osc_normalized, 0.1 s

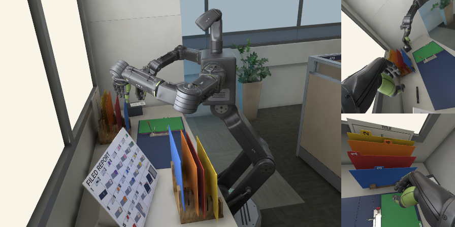R 490 -156 240, -1 34 -94, 94 -31 -12, 12, tips 15 33 124, 21 60 126, 4 60 125, -12 61 121, -27 62 110. L 441 274 392, 9 -23 -97, -34 91 -25, 29, tips 15 -25 124, 21 -69 125, 4 -69 125, -12 -70 122, -27 -72 109. Base. Camera 65 1393 775, 14 -91 -38, -99 -13 -7

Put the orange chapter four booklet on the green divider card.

[0.064, 0.144, 0.066, -0.069, -0.076, 0.115, 0.75, 0.000, 0.000, 0.000, 0.000, 0.000, 0.000, 0.000, 0.000, 0.000, 0.000, 0.000, 0.000, 0.000, 0.000, 0.000, 0.000, 0.000, 0.000, 0.000, 0.000, 0.000, 0.40, 0.000, 0.000, 0.000, 0.000, 0.000, 0.000, 0.000, 0.000, 0.000, 0.000, 0.000, 0.000, 0.000, 0.000, 0.000, 0.000, 0.000, 0.000]
